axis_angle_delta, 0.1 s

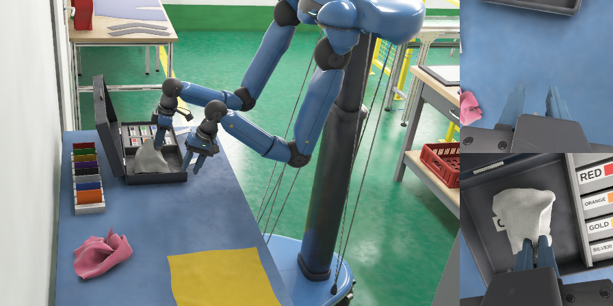R 573 -90 102, 21 0 -98, -8 -100 -2, 9. L 494 154 130, 34 0 -94, -94 0 -34, 32. Base. Camera 792 1691 1102, -23 -83 -50, -97 23 8

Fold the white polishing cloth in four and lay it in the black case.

right position: 0.0 0.0 0.0; gripper: 0.7
left position: 0.0 0.0 0.0
